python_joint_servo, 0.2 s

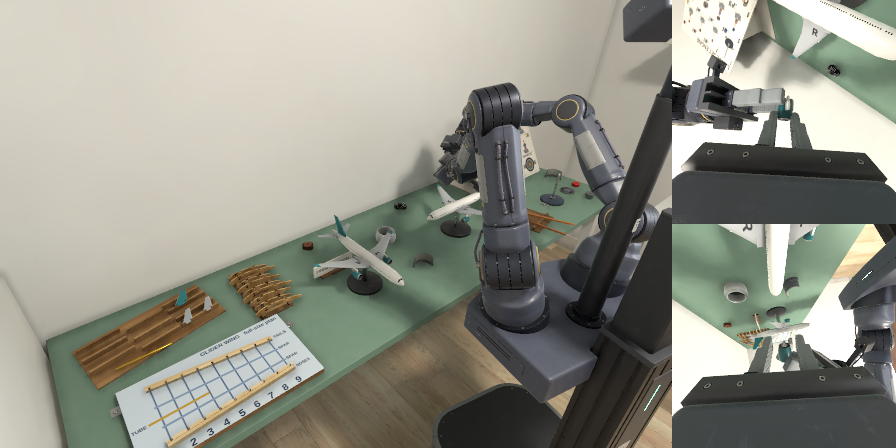R joints -5 54 9 55 23 89 86, 543 -1 248, -36 70 -62, -93 -34 17, 32. L joints -40 24 -19 123 10 -25 23, 533 23 267, 85 -36 -40, 4 78 -62, 18. Torso joints 511. Base. Camera -464 865 848, 77 -35 -53, -42 -91 -1
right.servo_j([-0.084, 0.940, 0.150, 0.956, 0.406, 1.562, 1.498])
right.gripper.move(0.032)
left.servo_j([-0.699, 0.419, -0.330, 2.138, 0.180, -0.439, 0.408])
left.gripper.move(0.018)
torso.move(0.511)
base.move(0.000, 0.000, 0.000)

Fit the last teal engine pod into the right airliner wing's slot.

right.servo_j([-0.083, 0.940, 0.150, 0.951, 0.406, 1.566, 1.499])
left.servo_j([-0.697, 0.419, -0.329, 2.140, 0.179, -0.441, 0.409])
left.gripper.move(0.013)
